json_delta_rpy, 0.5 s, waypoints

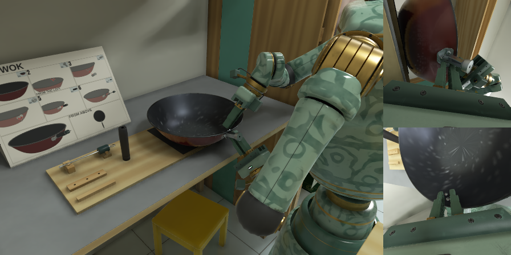R 368 129 106, 36 42 -84, 8 -91 -41, 14. L 340 138 75, 80 -21 56, -57 0 82, 7. Base. Camera 24 830 537, 49 -71 -50, -82 -57 1

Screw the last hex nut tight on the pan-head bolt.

{"right": {"position": {"x": -4.5, "y": 3.9, "z": -7.2}, "rotation": {"roll": 0.0, "pitch": 0.0, "yaw": 0.2}, "grip": 0.13}, "left": {"position": {"x": -0.1, "y": 0.1, "z": 0.1}, "grip": 0.00}, "base": {"forward": -0.2, "left": 0.0, "turn_left": 0.0}}
